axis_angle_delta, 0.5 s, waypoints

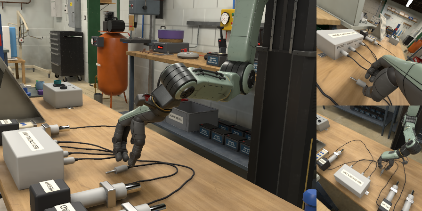R 555 73 38, 19 3 -98, 17 -99 0, 24, tips 19 35 148, 31 78 150, 8 77 150, -13 48 80. Base. Camera 927 903 397, -47 -85 -23, -88 48 3

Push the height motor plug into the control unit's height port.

position: 0.7 0.2 -1.8; rotation: -0.15 0.99 0.00 9.9; gripper: 1.4; thumb: 0.0 0.5 0.0; index: 0.0 -0.5 0.0; middle: 0.0 -0.5 0.0; ring: 0.0 0.0 0.0
